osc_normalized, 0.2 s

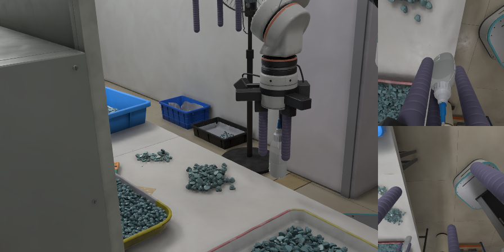R 591 38 274, 0 0 -100, 0 -100 0, 116. L 444 485 95, 0 0 -100, -43 -90 0, 37. Camera 484 1274 446, 15 -92 -35, -99 -15 -5

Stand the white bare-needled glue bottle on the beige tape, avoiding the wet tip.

[0.000, 0.000, 0.000, 0.000, 0.000, 0.000, -1.00, 0.116, 0.002, 0.036, 0.000, 0.001, 0.118, 0.39]
